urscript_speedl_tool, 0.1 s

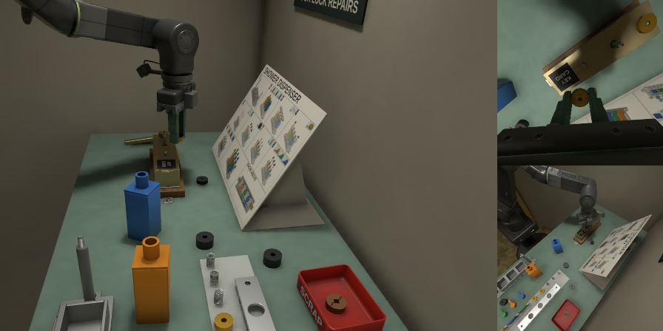R -144 364 858, 0 100 -1, 28 1 96, 25. Camera 498, 3 45 89, 100 -8 0

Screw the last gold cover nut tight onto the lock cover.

speedl(in_tool([0.074, 0.044, 0.043, 0.03, -0.02, -1.90]), a=5)
rq_move(254)
